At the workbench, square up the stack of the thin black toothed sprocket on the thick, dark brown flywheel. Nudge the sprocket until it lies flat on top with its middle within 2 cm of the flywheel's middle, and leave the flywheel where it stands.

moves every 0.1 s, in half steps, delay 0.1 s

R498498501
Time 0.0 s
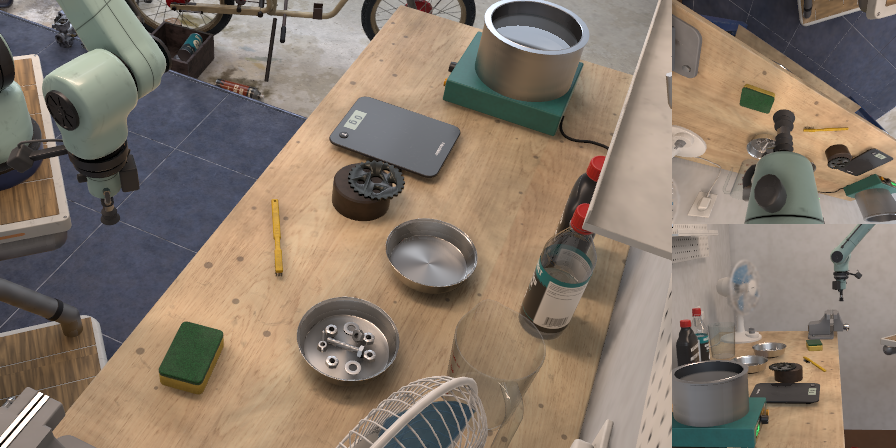C545 R440686435500600500465500594040e393575488

R506498507500498500500
R519500516500494500500
R534502526500490500500
R549502537500488500500
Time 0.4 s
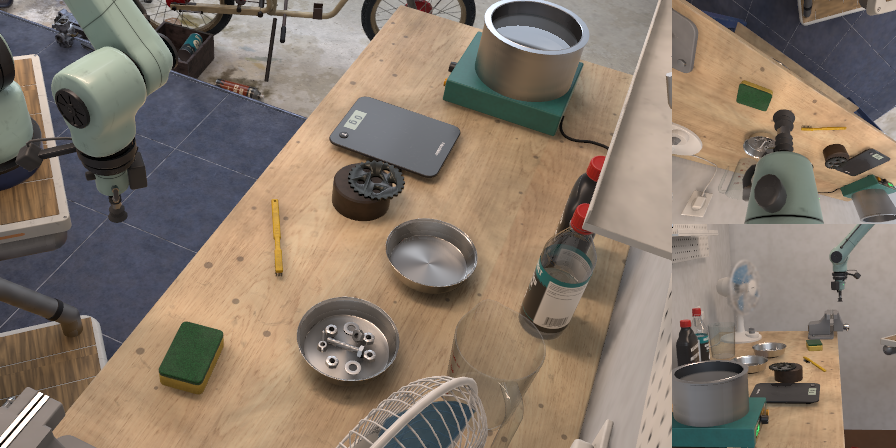C545 R442686437500600500463500593040e393575488

R564502545500484500500
R577502554499480498500
R584504560499478498500
R589504561500476500500
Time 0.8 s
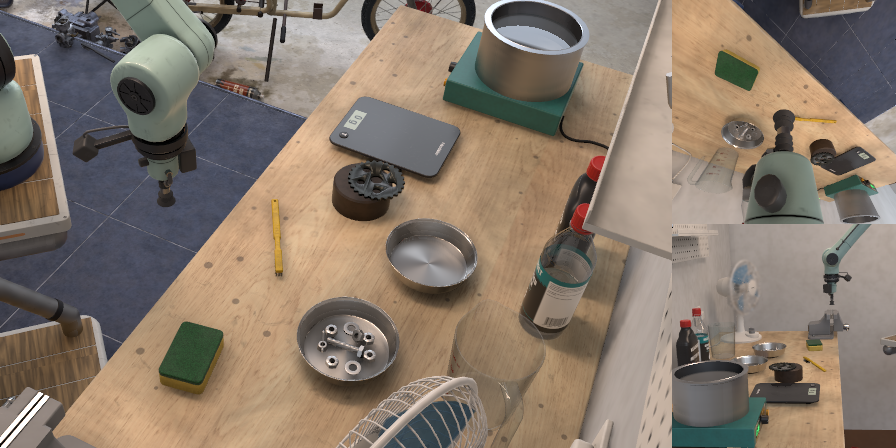C545 R459687448500600500450500587040e399576489

R589504561500476500500
R587504564501476498500
R589504563501476498500
R589504561500476500500
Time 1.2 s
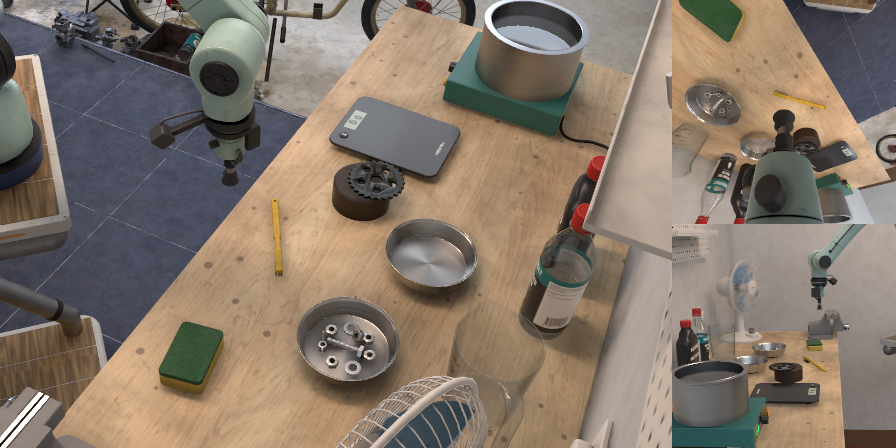C545 R479688461500600500435500576040e410579490

R587504562500478500500
R587504562499478498500
R587506562499476498500
R587510562501476498500
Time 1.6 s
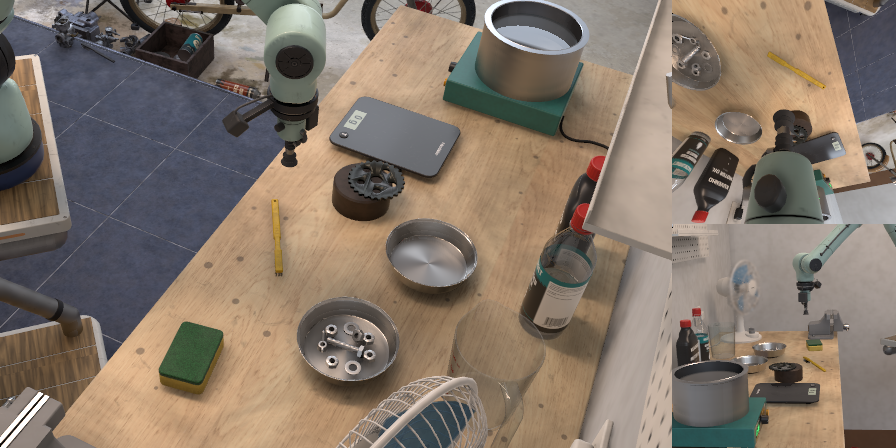C545 R499690475500600500423500563040e422585491

R587514562502478499500
R586516560500476500500
R586522560499476498500
R584528560499478498500
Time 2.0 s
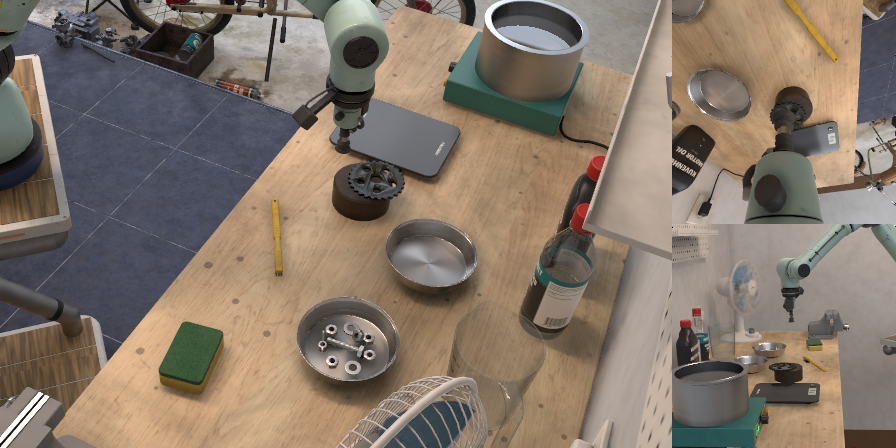C545 R519693488499600500412499548040e437594493

R582534559499476498500
R579540556501476498500
R574548551501478498500e562574508
R566554547499480498500
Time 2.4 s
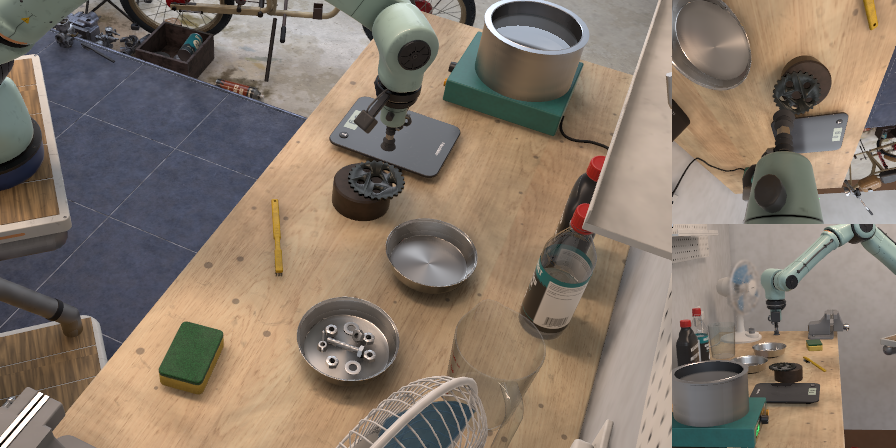C545 R538702500500600500405500532040e452608496

R551550536500482500500
R539544529500486500500
R526534520499490498500
R514522513499492498500
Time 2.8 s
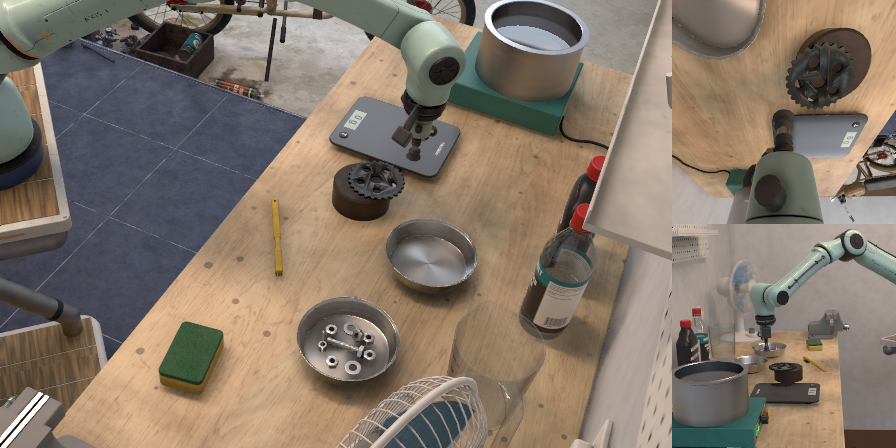C545 R549713508499600500402499520040e463624499

R505510505
hold
hold
hold
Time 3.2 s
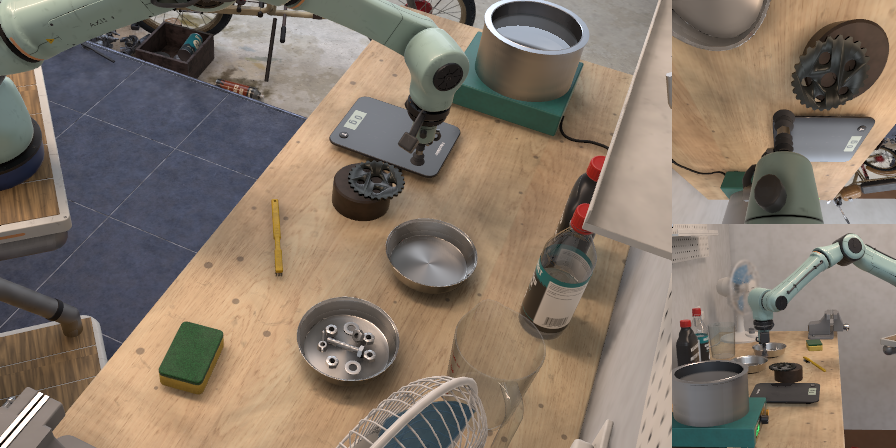C545 R551716509500600500401500517040e465628500

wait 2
R496494501
hold
R496496501
hold
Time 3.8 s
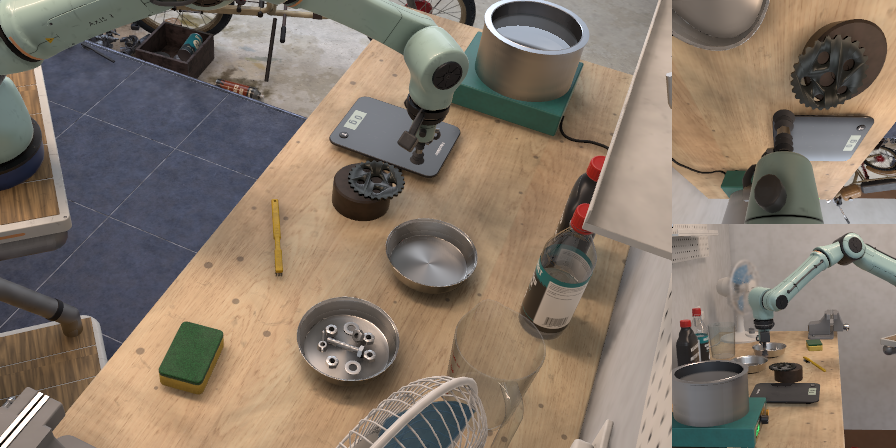C545 R550715509500600500401500517040e464627500

hold
R503508503
R506520507
R509532510
R511540511
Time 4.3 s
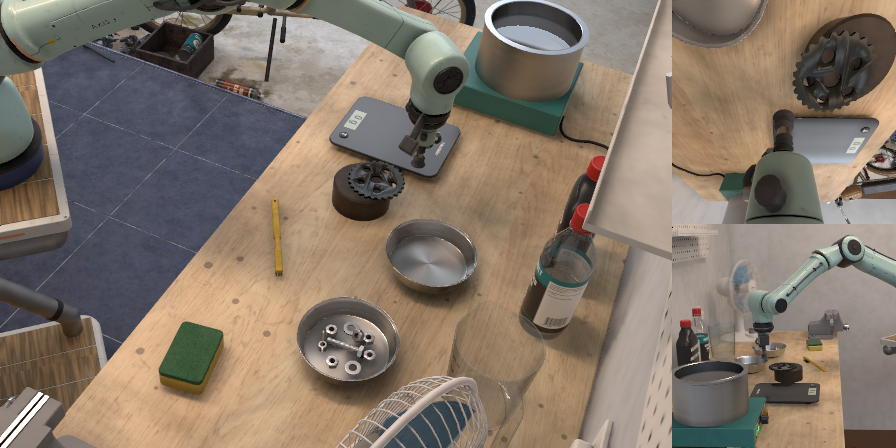C545 R552719510500600500401500517040e465629501

R508542508
R501536502
R491522498
R483512498
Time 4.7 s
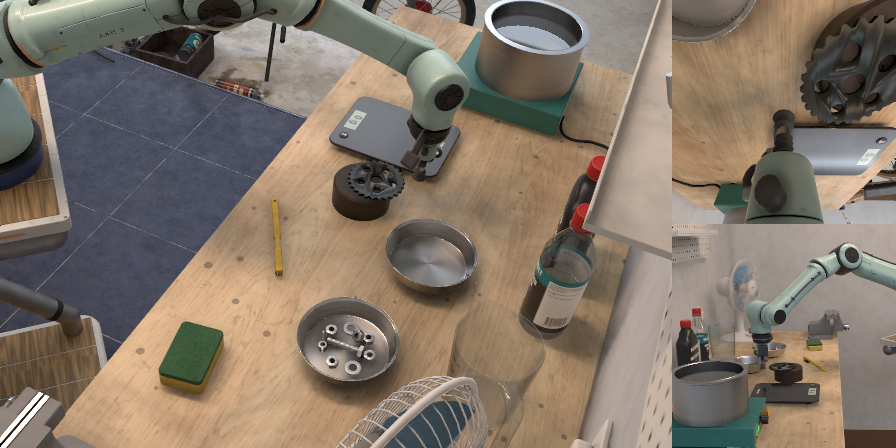C545 R553728511500600500402500517040e469636502

R477502498
R473498499
R472496497
R472498497
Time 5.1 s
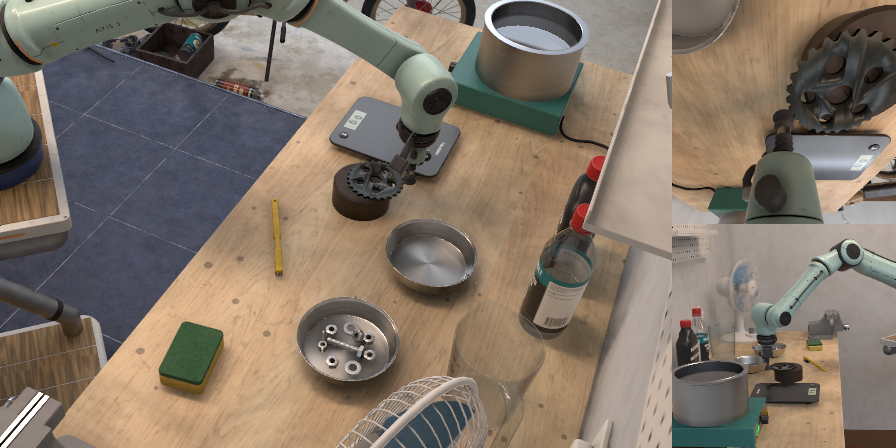C545 R548729511500600500401500517040e467632501

R477498498
R483496498
R489496499
hold
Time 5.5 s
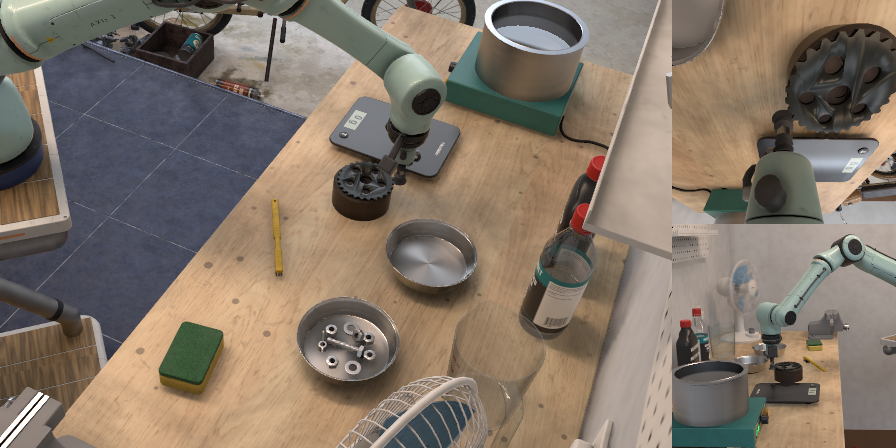C545 R544729510500600500401500517040e465628501

hold
R507492502
R516484504
R519468503
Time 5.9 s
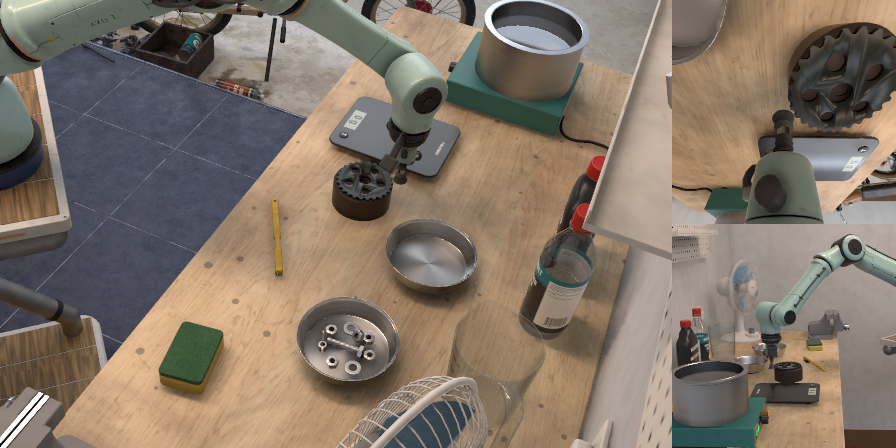C545 R545728510500600500402500517040e465628501

R519450503
R518432504
R516424504
R515430500
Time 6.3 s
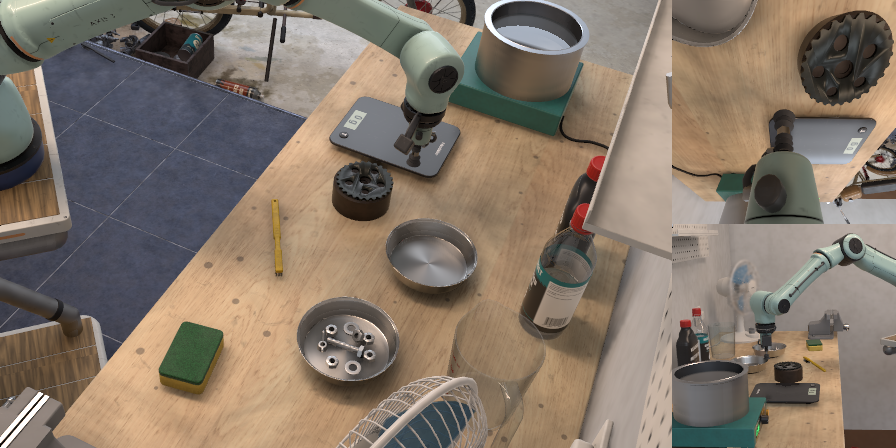C545 R549719511500600500402500517040e465628501

R511444501
R507462502
R504474501
R500486500
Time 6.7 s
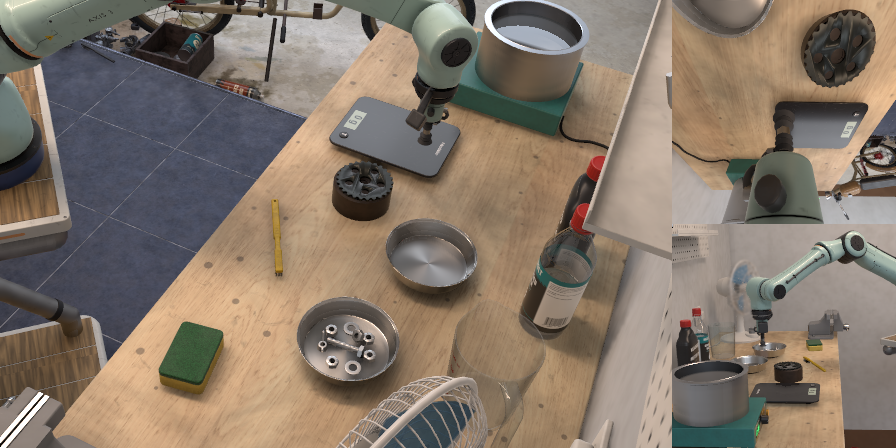C545 R553706511500600500402500517040e464625502

R498494501
hold
hold
hold
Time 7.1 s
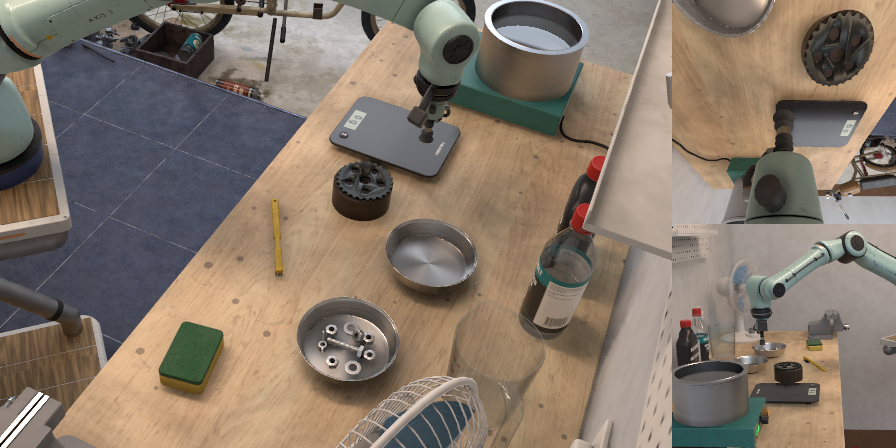C545 R553705511500600500401500517040e464625502

hold
hold
hold
hold
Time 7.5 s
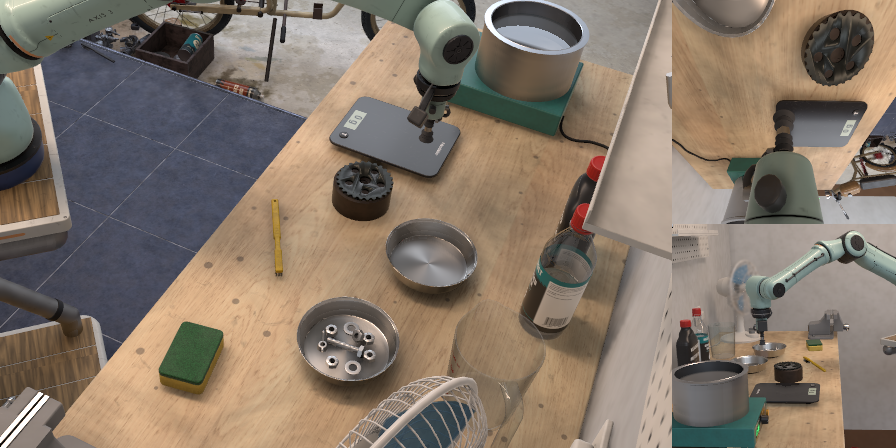C545 R553705511500600500401500517040e464625502

done
